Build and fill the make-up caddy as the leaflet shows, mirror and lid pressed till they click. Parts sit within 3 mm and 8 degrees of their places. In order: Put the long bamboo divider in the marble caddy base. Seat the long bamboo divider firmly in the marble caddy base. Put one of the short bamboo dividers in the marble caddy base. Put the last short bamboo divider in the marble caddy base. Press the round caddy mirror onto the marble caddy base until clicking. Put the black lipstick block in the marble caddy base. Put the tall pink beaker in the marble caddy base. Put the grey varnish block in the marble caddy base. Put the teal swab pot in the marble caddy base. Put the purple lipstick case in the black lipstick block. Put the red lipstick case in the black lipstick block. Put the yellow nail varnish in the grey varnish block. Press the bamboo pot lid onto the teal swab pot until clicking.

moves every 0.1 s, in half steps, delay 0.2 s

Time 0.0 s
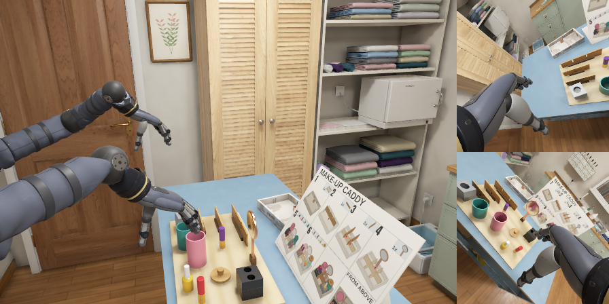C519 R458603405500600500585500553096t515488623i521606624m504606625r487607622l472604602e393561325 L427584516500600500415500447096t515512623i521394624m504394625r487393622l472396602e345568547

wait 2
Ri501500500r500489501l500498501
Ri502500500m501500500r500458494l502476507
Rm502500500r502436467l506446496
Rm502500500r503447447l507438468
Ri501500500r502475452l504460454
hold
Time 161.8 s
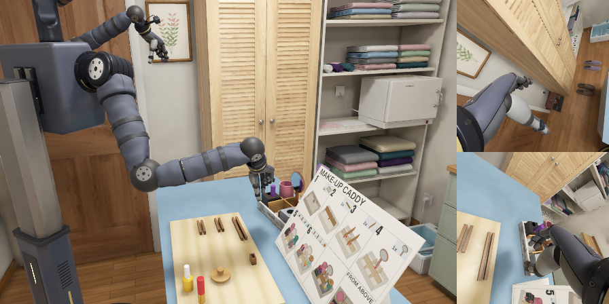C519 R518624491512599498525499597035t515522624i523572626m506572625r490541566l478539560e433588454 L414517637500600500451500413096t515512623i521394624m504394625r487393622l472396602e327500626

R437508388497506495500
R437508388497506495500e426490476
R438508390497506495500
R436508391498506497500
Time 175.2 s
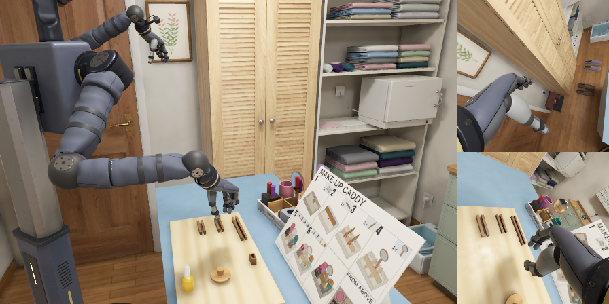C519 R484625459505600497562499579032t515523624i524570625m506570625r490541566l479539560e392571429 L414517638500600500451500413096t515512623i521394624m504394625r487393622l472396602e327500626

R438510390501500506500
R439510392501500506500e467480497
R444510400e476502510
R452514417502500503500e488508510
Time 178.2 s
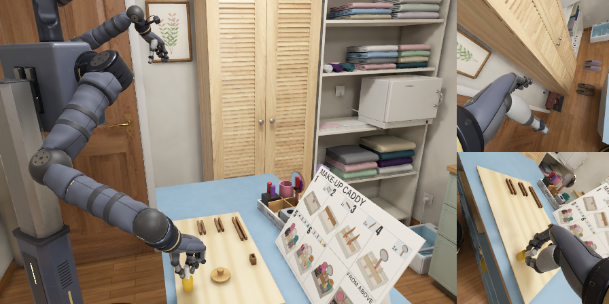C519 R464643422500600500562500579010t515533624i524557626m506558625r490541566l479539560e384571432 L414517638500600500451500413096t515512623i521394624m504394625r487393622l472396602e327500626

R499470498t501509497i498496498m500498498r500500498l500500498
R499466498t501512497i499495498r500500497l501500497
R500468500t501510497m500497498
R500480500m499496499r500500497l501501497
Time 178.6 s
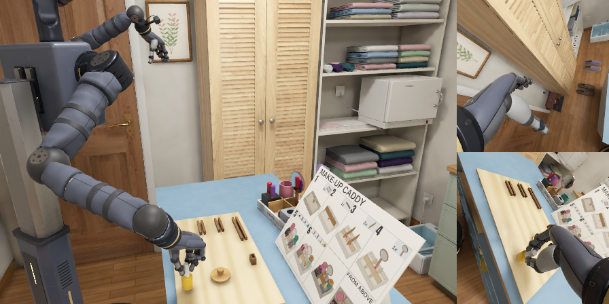C519 R464639422500600500562500579008t515533624i523556625m507557625r490541565l479539559e382569430 L414517638500600500451500413096t515512623i521394624m504394625r487393622l472396602e327500626

Ri499494498m499495498r500500497
Rl501500498
Rt501509497r500500497l500500498
hold
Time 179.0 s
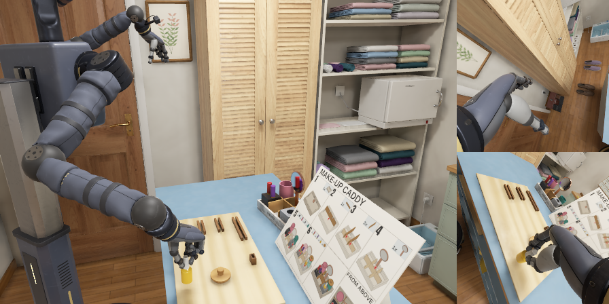C519 R464636422500600500562500579007t515534624i524556625m506557625r490541562l479540555e382568430 L414517638500600500451500413096t515512623i521394624m504394625r487393622l472396602e327500626

Rr500500497l500500498
R501496502
R507484507r500501498l500501498e498502501
R515472517499500498500
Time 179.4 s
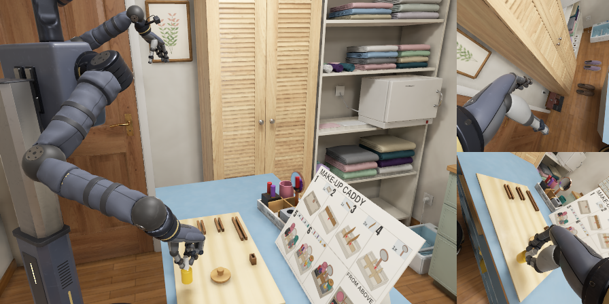C519 R464636422500600500562500579007t515534624i524555625m506557625r490540558l479540553e382568430 L414517638500600500451500413096t515512623i521394624m504394625r487393622l472396602e327500626

R538472538498500497500
R561478556496500493500r499501499l500501499
R579480573496498490500
R586482581496500490500e546526506
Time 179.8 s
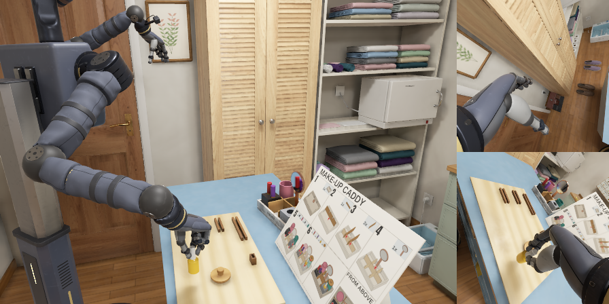C519 R470631428502600499562500579007t515534624i524555625m506557625r490541557l479541552e382568429 L414517637500600500451500413096t515512623i521394624m504394625r487393622l472396602e327500626

R590482583495500492500r500501499e556528507
R591484585496500490500
R591484585497500492500t501510497m500495498r500501499
R590486583t501512497i498494498
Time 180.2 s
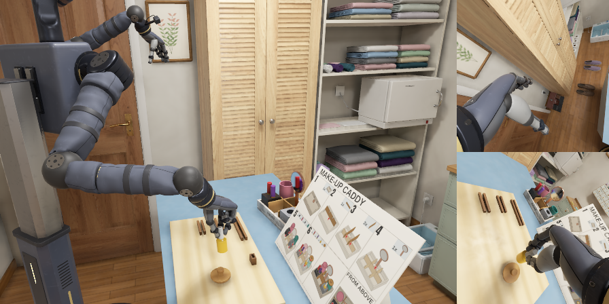C519 R491627448510599495561498579007t515534624i524555625m506557625r490542556l478541551e396574430 L414517638500600500451500413096t515512623i521394624m504394625r487393622l472396602e327500626

R590486583498500497500t501512496i498493498m500494497
R590488583499500494500
R590488583
R588488584498500497500
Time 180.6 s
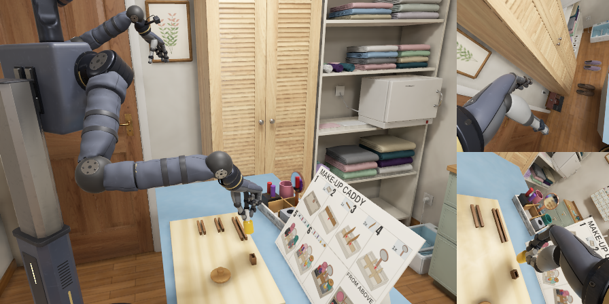C519 R511624466513599494561497579007t515535624i523555626m506557625r490543556l478541551e415578434 L414517638500600500451500413096t515512623i521394624m504394625r487393622l472396602e327500626

R590488583498500497500
R590488583500500496500
R585488579500500496500
R578490572498500497500
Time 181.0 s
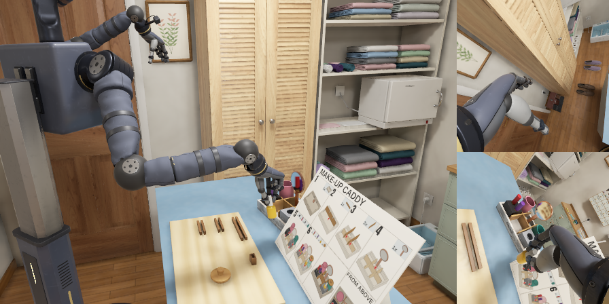C519 R528622482514599493561497579007t515535624i523555626m506557624r490543556l478541551e431579440 L414517638500600500451500413096t515512623i521394624m504394625r487393622l472396602e327500626

R561502556498500497500
R542516540
R520526521501500497500
R505528508
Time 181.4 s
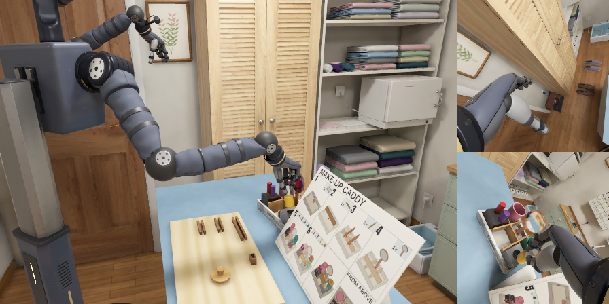C519 R544622496516598491561497579007t515535624i523555626m506557624r490543556l478541551e449578451 L414517638500600500451500413096t515512623i521394624m504394625r487393622l472396602e327500626

R498520501
hold
hold
R498500501
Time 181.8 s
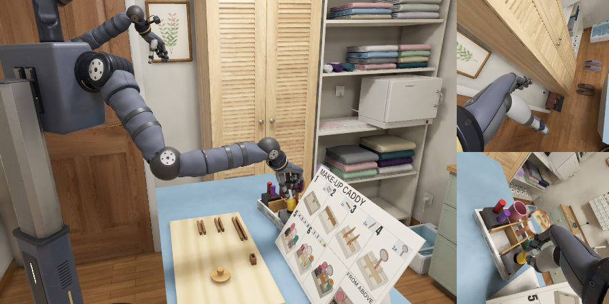C519 R546626498517598492561496579007t515535624i523555626m506557624r490543556l478541551e451579454 L414517638500600500451500413096t515512623i521394624m504394625r487393622l472396602e327500626

hold
hold
hold
R500504500503500501500
R500508500506498501500
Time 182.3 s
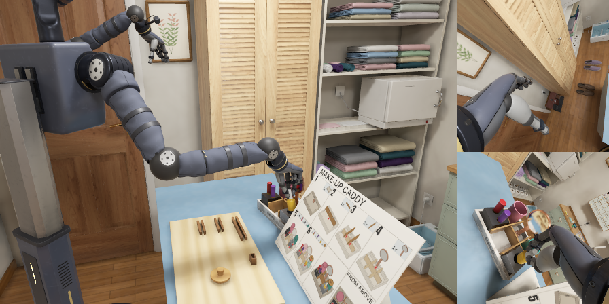C519 R546626498517598492561496579007t515535624i523555626m506557624r490543556l478541551e451579454 L414517638500600500451500413096t515512623i521394624m504394625r487393622l472396602e327500626

R500508500504498502500
R498506501
R497504502
R497502502
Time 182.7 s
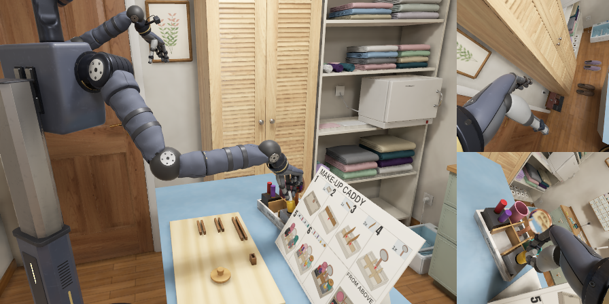C519 R545628498516599494560495579007t515535624i523555626m506557624r490543556l478541551e451580455 L414517638500600500451500413096t515512623i521394624m504394625r487393622l472396602e327500626

R498502501501500502500
R499502498506500506500
R507506493511500514500
R514510489514500519500
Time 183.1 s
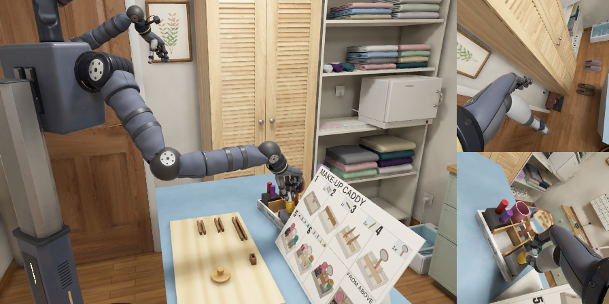C519 R545629499515599495560495579007t515535624i523555626m506557624r490543556l478541551e451580455 L414517638500600500451500413096t515512623i521394624m504394625r487393622l472396602e327500626

R514514489513500518500t500510498i499494498m500495498
R512518493511500514500
R505522497
R500520500t501508497i499496498m500496498
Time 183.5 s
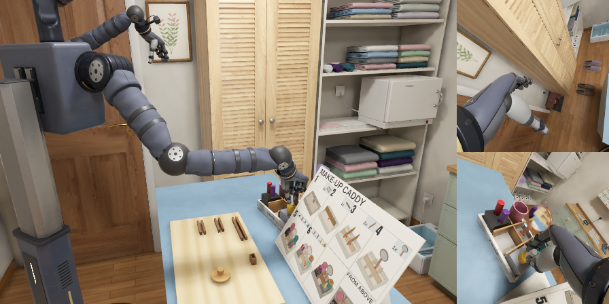C519 R547631497502600505561495579007t514534624i524555625m506557625r490543556l478541551e456577458 L414517638500600500451500413096t515512623i521394624m504394625r487393622l472396602e327500626

R498512501
hold
R499502498t501508498
hold
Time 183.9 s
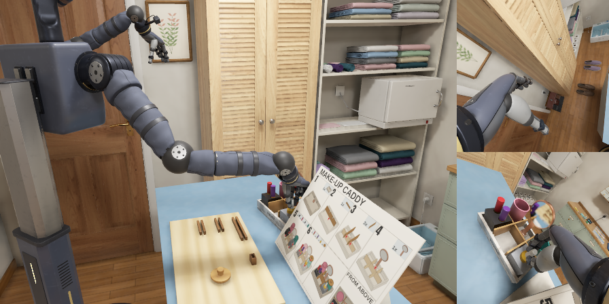C519 R547635497500600506561495579007t514534624i524555625m506557625r490543556l478541551e458577461 L414517638500600500451500413096t515512623i521394624m504394625r487393622l472396602e327500626

hold
hold
R500500500501502502500t501504499i500498499m500497499
Rt500499500i500499500m500499500
Rt500498500i500502500m500502500
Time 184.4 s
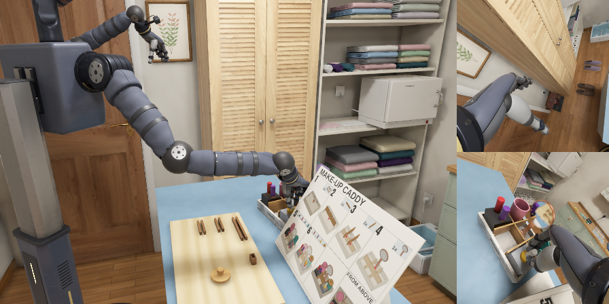C519 R547635497500600506561495579007t514534624i524555625m506557625r490543556l478541551e458577461 L414517638500600500451500413096t515512623i521394624m504394625r487393622l472396602e327500626

Rt500497500i500503500m500503500
Rt500497500i500504500m500504500
Rt500493500i501511500m500509500r500499502l500499501
Rt501495500i500510500r500497503l501497503
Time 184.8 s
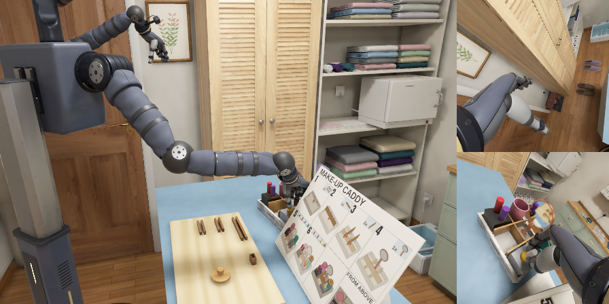C519 R547635497500600507562495578012t514532624i524557625m506560625r490543556l478541551e458577461 L414517638500600500451500413096t515512623i521394624m504394625r487393622l472396602e327500626

Rt501496500r500498506l501498505
Rr500499504
Rr500500503
Rr500500502l500501503
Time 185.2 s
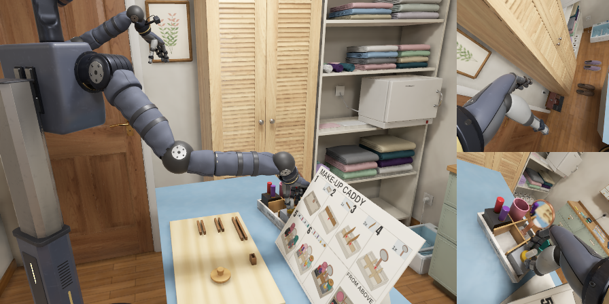C519 R547635497500600507562495578027t515526624i524568625m506568625r490540561l479539555e458577461 L414517638500600500451500413096t515512623i521394624m504394625r487393622l472396602e327500626

Rr500500502
R500496500r500500502l500500503
R500478500r500500502
R495458496t500495500i500505500m500505500r500500502
R479440482r500500502
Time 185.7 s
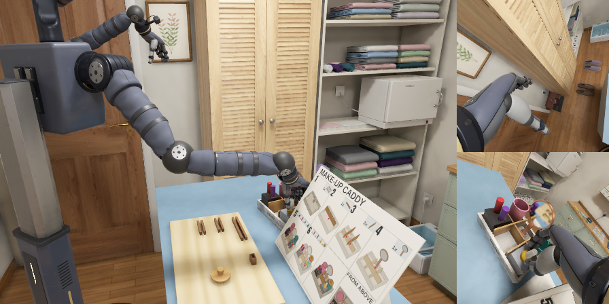C519 R548634497500600507562495578028t515526624i524568625m506568625r490540564l479540559e458577460 L414517638500600500451500413096t515512623i521394624m504394625r487393622l472396602e327500626

R460438466
R432466444
R409498423497500499500e409518441
R400518412e399520448
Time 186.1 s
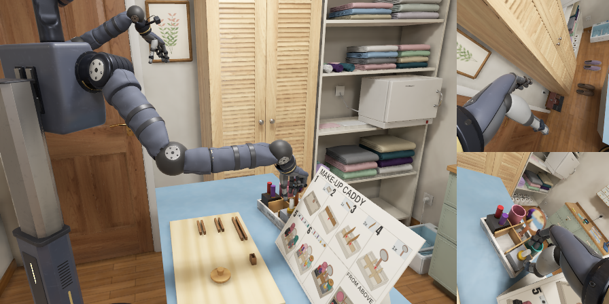C519 R542622492500600507562495578037t515521624i524573625m506573625r490540566l479539559e450576449 L414517638500600500451500413096t515512623i521394624m504394625r487393622l472396602e327500626

R403522410498500501500e400512454
R407528408497500502500e405506461
R408530406
R411534407497498502500
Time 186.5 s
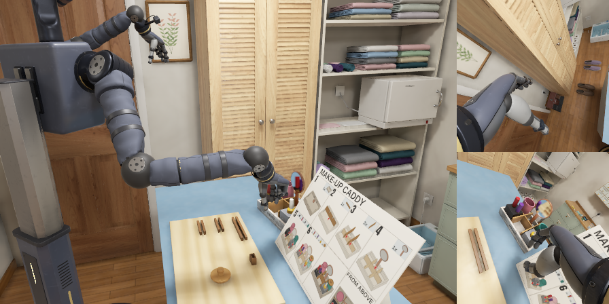C519 R524625475501600505562495578037t515521624i524573625m506573625r490540566l479539559e433579440 L414517637500600500451500413096t515512623i521394624m504394625r487393622l472396602e327500626

R413534406
R414536405496500500500
R417536406
R424534413497500502500e447492495
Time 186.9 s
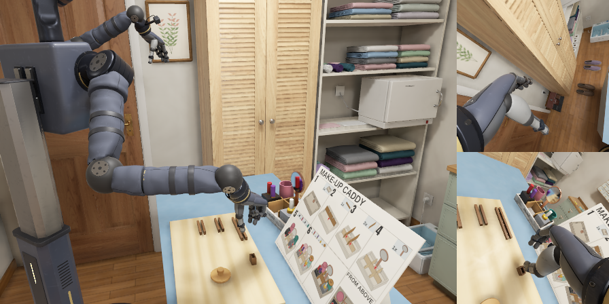C519 R502632452500600503562498579037t515521624i524573625m506573625r490540566l479539559e409578433 L414517638500600500451500413096t515512623i521394624m504394625r487393622l472396602e327500626

R437532426
R459534453498500501500
R478534476
R495522492
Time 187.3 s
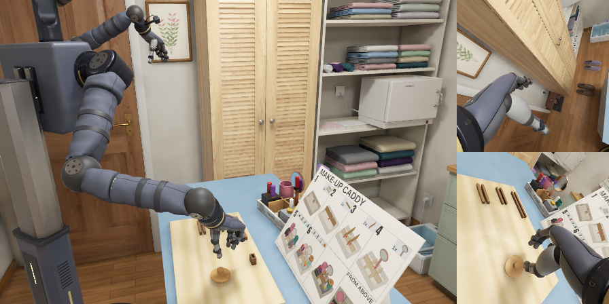C519 R488639435500600501562499579037t515521624i524573625m506573625r490540566l479539559e401576432 L414517637500600500451500413096t515512623i521394624m504394625r487393622l472396602e327500626

hold
hold
hold
hold
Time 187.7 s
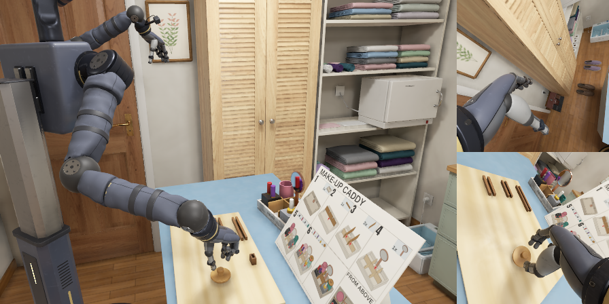C519 R486644432500600500562500579037t515521624i524573625m506573625r490540566l479539559e401577433 L414517638500600500451500413096t515512623i521394624m504394625r487393622l472396602e327500626

hold
hold
R500518500
R499534503t500504500i500496500m500497500
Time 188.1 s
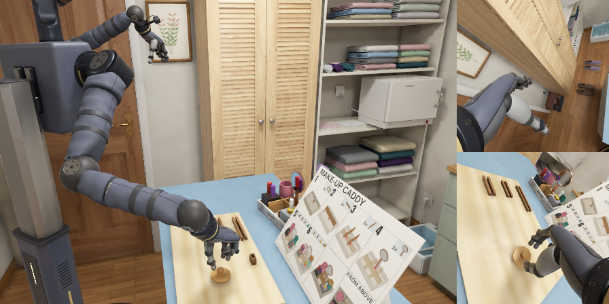C519 R486644432500600500562500579037t515521624i524573625m506573625r490540566l479539559e401577433 L414517638500600500451500413096t515512623i521394624m504394625r487393622l472396602e327500626

R499538503t500505500m500496500
R500532500i500496500
R500520500t500504500i500496500m500496500
Rt500503500i500496500m500496500
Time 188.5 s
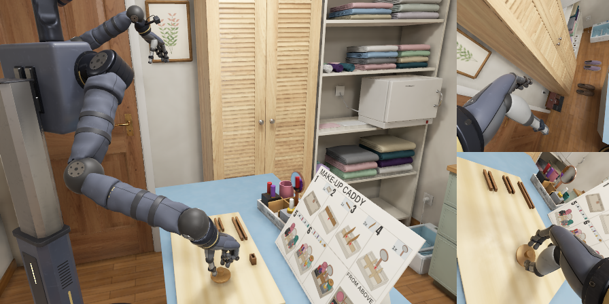C519 R486651432500600500562500579030t515525624i524569625m506570625r490540566l479539559e403579435 L414517638500600500451500413096t515512623i521394624m504394625r487393622l472396602e327500626

Rt500503500i500496500m500496500
Rt500503500i500496500m500496500
Rt500503500i500496500m500496500
Rt500504500i500496500m500496500
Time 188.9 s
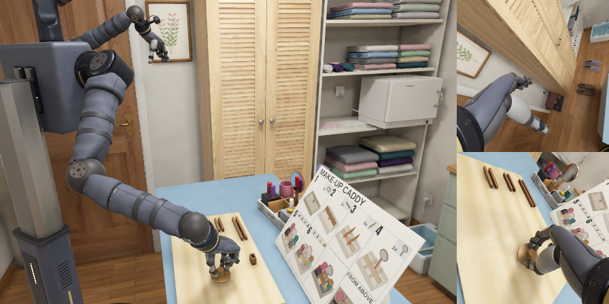C519 R486652433500600500562500579023t515528624i524565625m506566625r490540566l479539559e403579435 L414517638500600500451500413096t515512623i521394624m504394625r487393622l472396602e327500626

Ri500495500m500496500
Rt500504500i500495500m500496500
R499498498t500499500i499495500m500501500
R499484498t501506498i499498499m500498499r500500499
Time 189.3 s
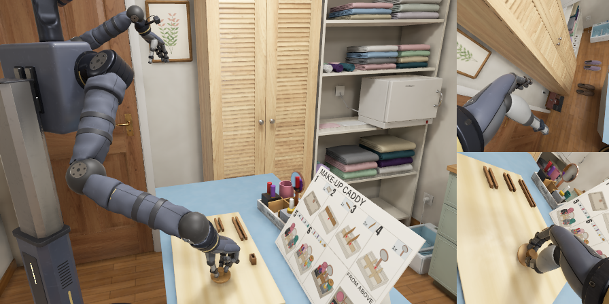C519 R486652433500600500562500579015t515531624i524560626m506561625r490540566l479539559e403579435 L414517638500600500451500413096t515512623i521394624m504394625r487393622l472396602e327500626

R500470500t501512496i498496498m500495498r500500497l500500498
R500466500t501513496i499497498l501500497
R500468500t501511497r500500497
R500480500i499495498r500500497l501501497
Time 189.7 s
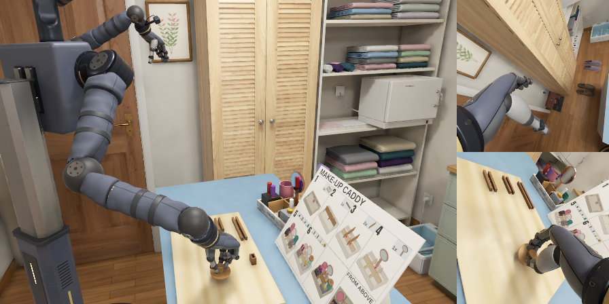C519 R486648432500600500562500579013t515532624i524559625m507561625r490540564l478539558e402578434 L414517638500600500451500413096t515512623i521394624m504394625r487393622l472396602e327500626

Rr500500497
Rt501511497m499494497r500500497l500500498
Rr500500497l500500498
hold
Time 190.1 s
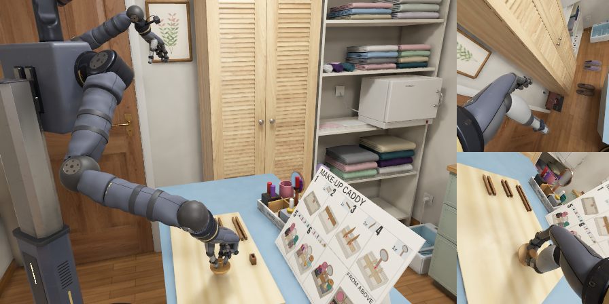C519 R486644432500600500562500579012t515533624i523559625m507561625r490540560l479540555e401577432 L414517638500600500451500413096t515512623i521394624m504394625r487393622l472396602e327500626

Rr500501497l500501498
R498496501t501512497l500501498
R498478501i499494499e493500500
R501454502t500513496i499494498m500494498r499501499l500501499
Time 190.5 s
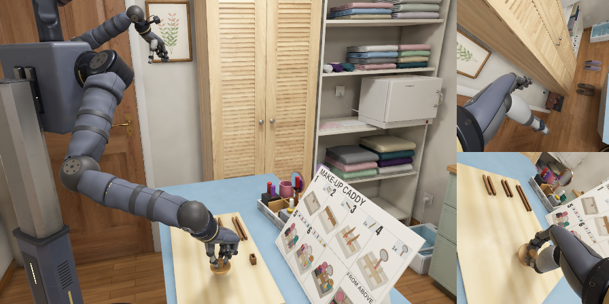C519 R486644432500600500562500579012t515533624i523559625m506560625r490541557l479541552e401576432 L414517638500600500451500413096t515512623i521394624m504394625r487393622l472396602e327500626

R504426507
R510402512r500502499
R521388527t501513496m500493497
R535386544500502500500t501515495i499493497m500492496e518478479
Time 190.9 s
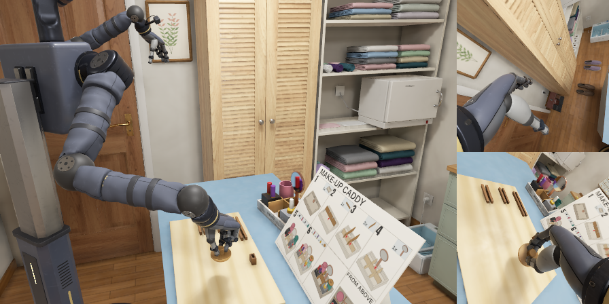C519 R487629434500600500562500579012t514533624i523559625m506561625r490542556l478542551e398572429 L414517638500600500451500413096t515512623i521394624m504394625r487393622l472396602e327500626

R548398562500506500500e539506502
R561414575500510500500i499493498e556514507
R571434587500512500500
R577450593500512500500
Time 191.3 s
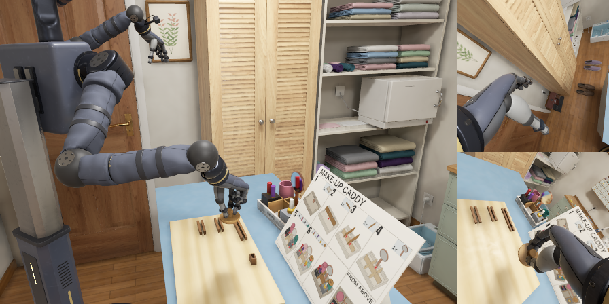C519 R497607447500600500565500576012t514533624i524559624m506561625r490543556l478542551e406571427 L414517638500600500451500413096t515512623i521394624m504394625r487393622l472396602e327500626

R583464594500510500500
R589474593500510500500
R595488591502510499500
R599498589501510497500
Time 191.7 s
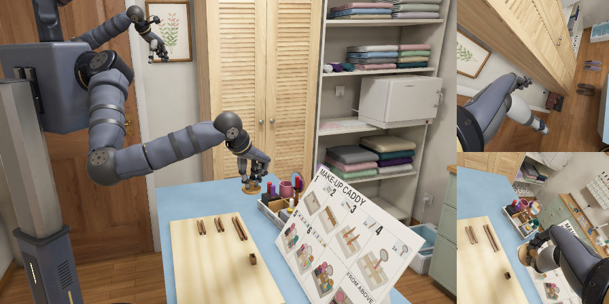C519 R512599465500600499570501571011t514533624i524559625m507561625r490543556l478542551e420571428 L414517638500600500451500413096t515512623i521394624m504394625r487393622l472396602e327500626

R600510584499510498500
R603520577499508498500
R604532572501508497500
R604540567501508497500
